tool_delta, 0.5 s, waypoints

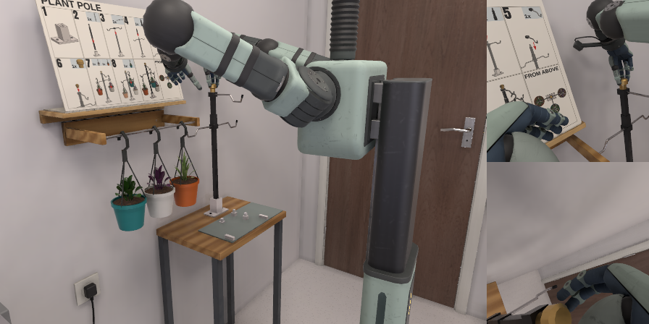R -124 68 1435, 6 99 -11, 31 9 95, 36, tips 13 15 105, 21 64 106, 5 63 105, -8 35 51. L -161 45 1097, 39 72 58, 63 24 -73, 81, tips 13 10 103, 18 -89 104, 3 -89 105, -11 -90 102. Base. Camera 1333, 0 26 97, 100 1 0

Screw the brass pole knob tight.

R498501500492492417501t500499500i499499500m500500500r500499505 L500500500500500500500 B500500500
